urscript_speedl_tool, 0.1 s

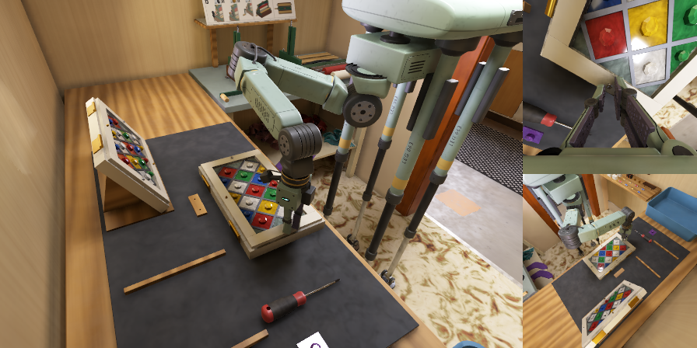R 86 555 510, 0 100 0, 50 0 87, 15. Base. Camera 622, 2 61 79, 100 -3 0

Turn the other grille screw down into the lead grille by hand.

speedl(in_tool([0.008, 0.010, 0.002, 0.01, 0.00, -2.12]), a=5)
rq_move(224)
set_base([0.000, 0.000, 0.00])
